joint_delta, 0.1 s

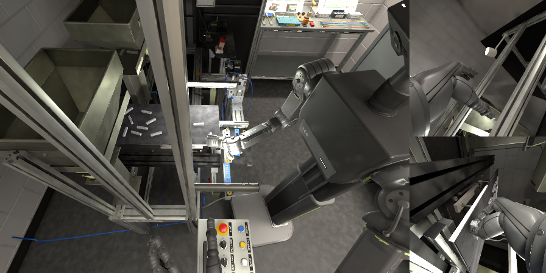R joints -14 13 -16 102 -47 -69 22, 380 -313 911, -9 -71 -70, 99 -12 0, 1, tips 13 29 104, 13 50 105, 5 36 62, -8 34 55, -18 33 49. L joints 30 35 0 109 103 -34 32, 548 194 1456, 15 -98 13, -88 -19 -43, 81, tips 13 10 103, 18 -89 104, 3 -89 105, -11 -90 102, -24 -88 86. Torso joints 938. Base. Camera 533 235 1793, -11 -55 -83, -99 17 2

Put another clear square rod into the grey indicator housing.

R495503505533516485477499t500505498i501494498m500500497r500500498l501500498 B500500500
